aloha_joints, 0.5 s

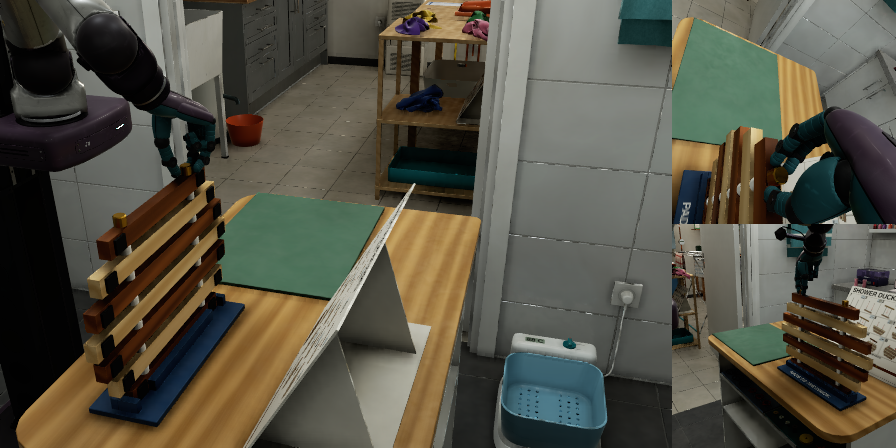R joints 56 41 24 74 21 77 -109, 497 -254 296, 0 0 -100, 42 91 0, 19, tips 16 29 124, 24 63 125, 6 63 125, -10 41 66, -21 39 59. Torso joints 752. Base. Camera 1011 -1160 689, -26 86 -44, 96 28 0
[0.985, 0.711, 0.412, 1.295, 0.375, 1.345, -1.898, 0.19, 0.016, 0.029, 0.124, 0.024, 0.063, 0.125, 0.006, 0.063, 0.125, -0.010, 0.041, 0.066, -0.021, 0.039, 0.059, 0.752, 0.000, 0.000, 0.000]

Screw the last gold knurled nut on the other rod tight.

[0.985, 0.711, 0.412, 1.295, 0.375, 1.345, -1.898, 0.00, 0.016, 0.046, 0.119, 0.023, 0.050, 0.122, 0.006, 0.051, 0.122, -0.010, 0.041, 0.063, -0.021, 0.039, 0.057, 0.752, 0.000, 0.000, 0.000]
